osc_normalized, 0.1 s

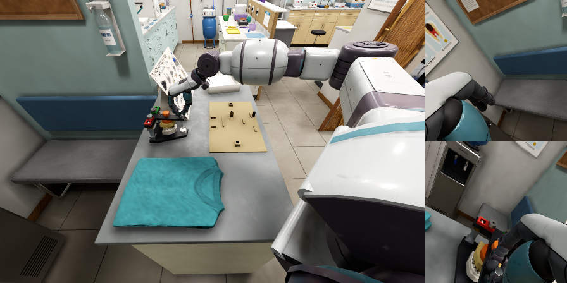R 694 -411 145, 9 5 -99, 81 58 10, 5, tips 21 47 152, 33 72 154, 9 71 153. L 721 175 466, 1 0 -100, -100 0 -1, 119, tips 22 14 152, 30 -130 154, 6 -130 154. Base. Head -47 45. Camera 166 -59 575, 48 -51 -71, -73 -68 0

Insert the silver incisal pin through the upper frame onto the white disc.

[0.001, 0.000, -0.009, 0.000, 0.000, 0.000, 1.00, 0.000, 0.000, 0.000, 0.000, 0.000, 0.000, 0.000, 0.000, 0.000, 0.000, 0.000, 0.000, 0.000, 0.000, 0.000, -1.00, 0.000, 0.000, 0.000, 0.000, 0.000, 0.000, 0.000, 0.000, 0.000, 0.000, 0.000, 0.000, 0.000, 0.000]
